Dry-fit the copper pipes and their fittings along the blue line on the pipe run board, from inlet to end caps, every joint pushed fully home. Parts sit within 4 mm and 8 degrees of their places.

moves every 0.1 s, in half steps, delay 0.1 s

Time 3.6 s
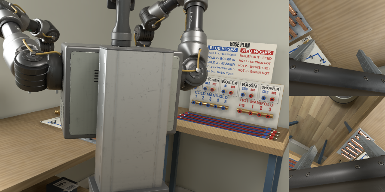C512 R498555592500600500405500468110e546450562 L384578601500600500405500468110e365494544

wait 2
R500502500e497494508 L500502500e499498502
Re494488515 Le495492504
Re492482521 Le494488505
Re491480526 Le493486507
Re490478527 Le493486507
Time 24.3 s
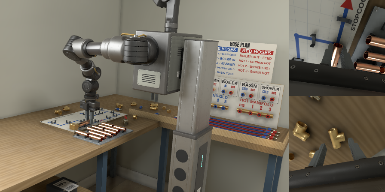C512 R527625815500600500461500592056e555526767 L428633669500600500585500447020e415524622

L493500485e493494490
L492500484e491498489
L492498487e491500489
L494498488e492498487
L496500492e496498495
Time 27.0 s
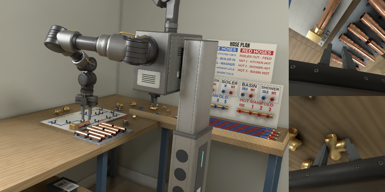C512 R526637815500600500460500592041e550534766 L429618634500600500600500490025e399513591

R484442478500496500500 L514486399500460500500
R472428460500492500500 L512488415500462500500
R459432438500490500500 L507490439498468499500
R447456420500488500500 L504492461498478499500
R438480405497488500500 L501498481498488499500
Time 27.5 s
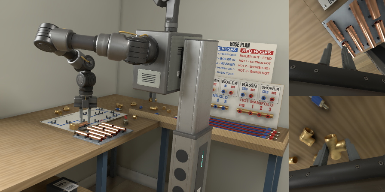C512 R520623806500600501455499589041e558522768 L431615613500600500598500521025e396512576

R433494402497488500500
R431500401498488499500
R431500401500488500500
R434498400500490500500
R435498399499490502500
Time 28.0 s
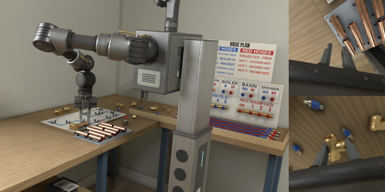C512 R503622783500600501447500585041e553521767 L431615611500600500597500524025e395512575

R434500400499488502500e443496493
R433500402498488499500e435498487
R431498401498488499500e422502485
R432498399500488500500e427506482
R435500399500488500500e420504477
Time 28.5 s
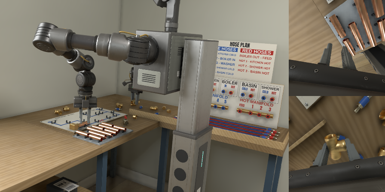C512 R487622758500600500439500579041e536522765 L431615611500600500597500524025e395512575

R434498400500488500500
R431498401500488500500
R433500402499488502500
R434500400499490502500
R436498401500490500500
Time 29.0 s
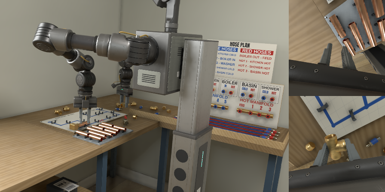C512 R470622734500600500431500572041e516524756 L431615611500600500597500524025e395512575

R434498400500488500500
R433498402500488500500
R433500402500488500500
R434500403500488500500
R434498400499488502500
